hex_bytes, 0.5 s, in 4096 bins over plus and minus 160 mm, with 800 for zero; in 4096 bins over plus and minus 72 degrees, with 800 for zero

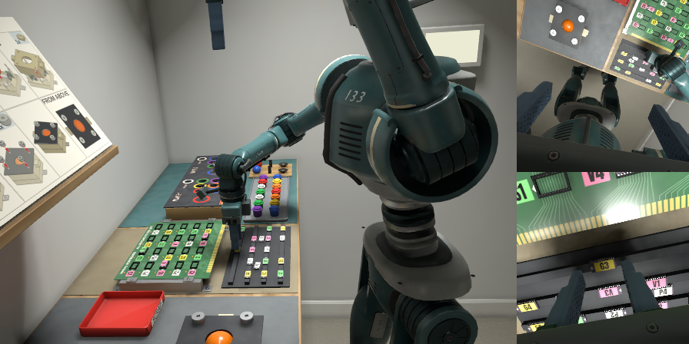R -97 572 1061, 0 100 0, 7 0 100, 43. L -74 44 827, 0 100 0, -7 0 100, 110. Base. Camera 1482, -2 34 94, 100 7 0

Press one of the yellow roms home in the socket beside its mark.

80180A90080080080E9CF800800800800800800000800800800
